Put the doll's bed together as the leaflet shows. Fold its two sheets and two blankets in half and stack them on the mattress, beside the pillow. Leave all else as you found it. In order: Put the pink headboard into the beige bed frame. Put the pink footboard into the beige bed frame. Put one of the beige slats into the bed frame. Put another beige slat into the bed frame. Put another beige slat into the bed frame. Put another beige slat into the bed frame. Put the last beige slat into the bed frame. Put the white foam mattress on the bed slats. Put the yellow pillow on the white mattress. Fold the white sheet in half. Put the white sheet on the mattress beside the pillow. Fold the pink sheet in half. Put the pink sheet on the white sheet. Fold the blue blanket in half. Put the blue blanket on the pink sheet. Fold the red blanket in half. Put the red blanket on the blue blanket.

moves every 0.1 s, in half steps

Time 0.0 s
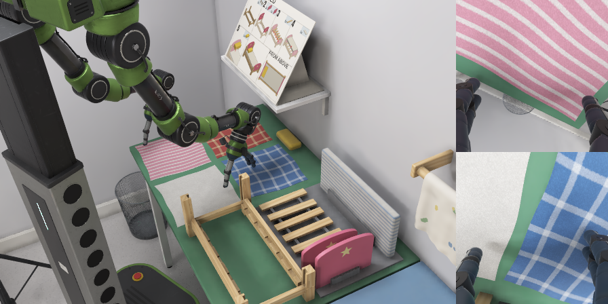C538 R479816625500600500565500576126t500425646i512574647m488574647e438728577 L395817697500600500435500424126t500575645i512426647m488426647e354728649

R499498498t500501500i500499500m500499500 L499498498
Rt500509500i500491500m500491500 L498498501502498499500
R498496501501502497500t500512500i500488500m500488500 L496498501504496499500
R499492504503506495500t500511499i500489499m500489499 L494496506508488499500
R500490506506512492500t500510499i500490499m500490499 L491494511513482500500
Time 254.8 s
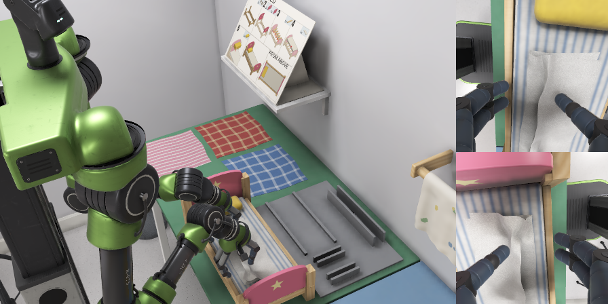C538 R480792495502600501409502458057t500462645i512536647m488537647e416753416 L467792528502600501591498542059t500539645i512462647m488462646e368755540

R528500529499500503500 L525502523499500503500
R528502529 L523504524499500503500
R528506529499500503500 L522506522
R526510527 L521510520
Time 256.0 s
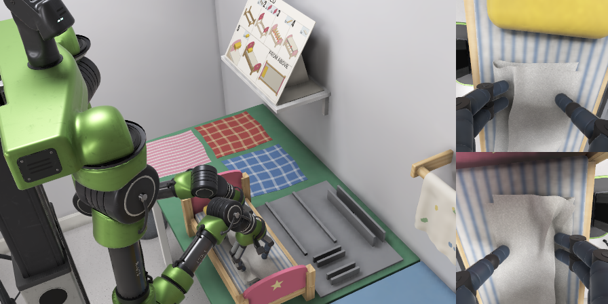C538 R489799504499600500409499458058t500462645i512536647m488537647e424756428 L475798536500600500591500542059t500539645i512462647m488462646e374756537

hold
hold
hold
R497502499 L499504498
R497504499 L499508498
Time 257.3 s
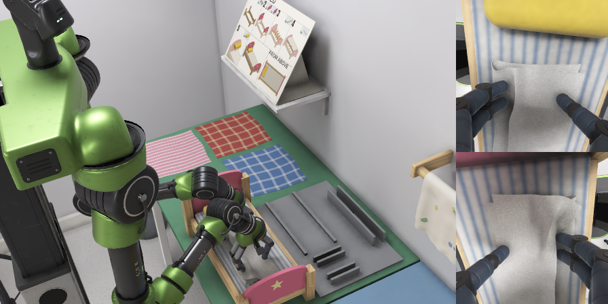C538 R489799505500600500409500458060t500462646i512539647m488538647e424756428 L475799536499600500591501542062t500541645i512462646m488461646e374756537

Rt500493500i500506500m500506500 L491502497t500506501i500493501m500493501
R494504496t500492500i500506500 L491504497t500506501i500492501m500493501
R494502496t500491499i500507499m500506499 L491504497t500506500i500490500m500492500
R492502496t500491499i500508499m500507499 L490504495t500507500i500488500m500490500
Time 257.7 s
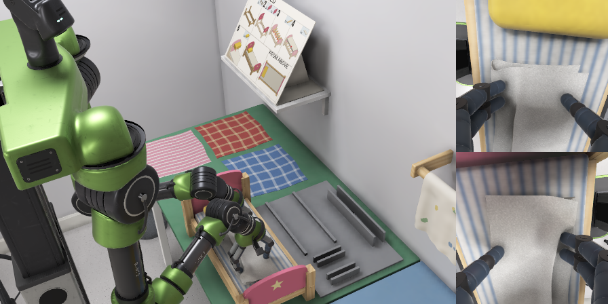C538 R489799504500600500409500458074t500454645i512545646m488544646e423756428 L474799536500600500591500542073t500547646i512457647m488456647e373756538

R492504496t500491500i500508500m500508500 L490504495t500506499i500488500m500489500
R492502496t500492500i500508500 L490504495t500507499i500487499m500489499
R492502496t500494500i500507500 L490504495t500502499i500489499m500491499
R492504496t500493499i500509500m500503500 L490502495t500499500
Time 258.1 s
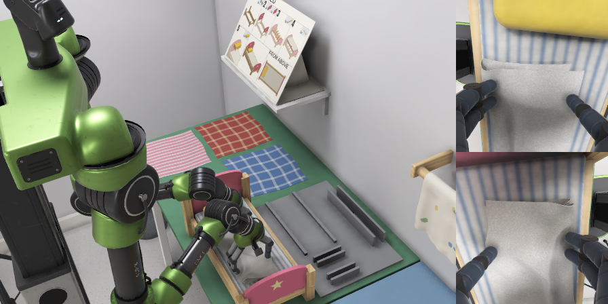C538 R488799504499600500409499458088t500445645i512552646m488550646e423756427 L473799535500600500591500542090t500553645i512446646m488446646e373756538

Ri500508500m500503500 Lt500496500i500502500m500502500
R492502496t500495500i500503500m500507500 L493502498500500500500t500492501i500509501m500509501
Rt500499500i500499500 L496504499t500487500i500514501m500513501
R492504496t500503501i500497500m500508500 Li500513501m500512501
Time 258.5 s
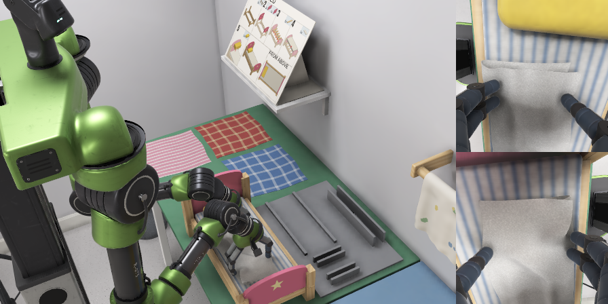C538 R487799504499600500409499458097t500441645i512556646m488553646e423756427 L472799535499600500591501542075t500544646i512453647m488452647e372756538

Rt500503501i500498500m500501500 L497504499m500509500
Rt500506501i500496501m500495500 Li500508500m500508500
Rt500508501i500495501m500493500 L500504500
Rt500507501
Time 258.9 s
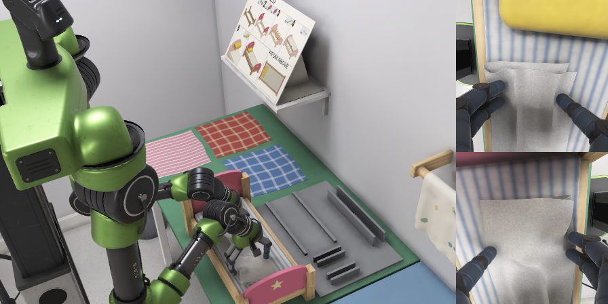C538 R487799503499600500409499458089t500446646i512554647m488550646e422756426 L472799535499600500591501542065t500540645i512458647m488457647e372756538

Lt500499500
Rt500503500
Rt500502500i500497500
Rt500501500i500498500 Lt500501500
Li500502500m500503500
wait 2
R502502499 L503502501i500501500
R503504501t500501500m500499500 L505502503m500502500
R505504503t500500499 L508502504t500501500
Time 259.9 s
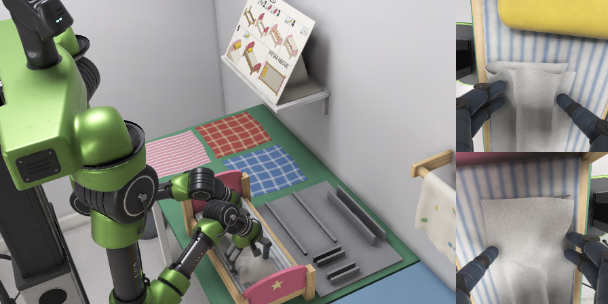C538 R487799504499600500409499458086t500447646i512553646m488549646e422756426 L472799535499600500591501542065t500541645i512459646m488458647e372756538

R507502502 L510502505i500501500
R509502503m500498500 L513502506m500503500
R510502505t500500501i500497500m500497500 L513502506t500501501
R510504505 L515502508m500504500
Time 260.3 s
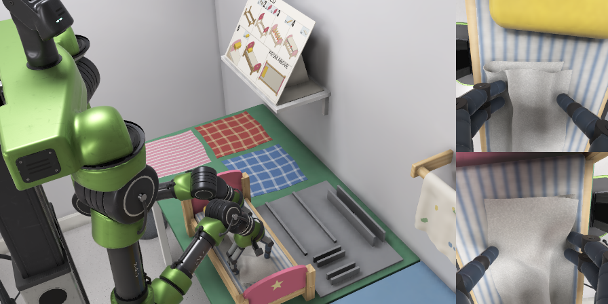C538 R488799504499600500409499458085t500448645i512552646m488548646e423756427 L474799536499600500591501542065t500541646i512459646m488458647e374756537

R510502505 L513502506t500502500
R509504503 L513502506t500502500m500503500
R508502504 L510502505
L508502506
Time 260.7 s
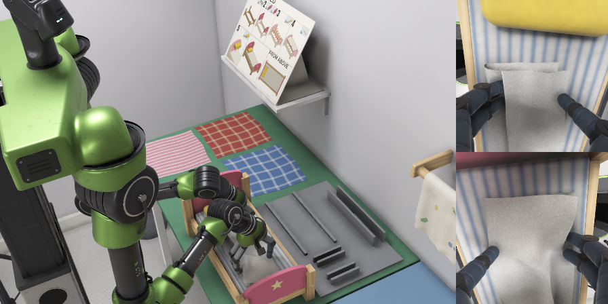C538 R490800505500600500409499458084t500448646i512551646m488547646e424756428 L476799536499600500591501542065t500542646i512459646m488460647e376756537

Li500502500
R501502502 Lt500499500
hold
hold
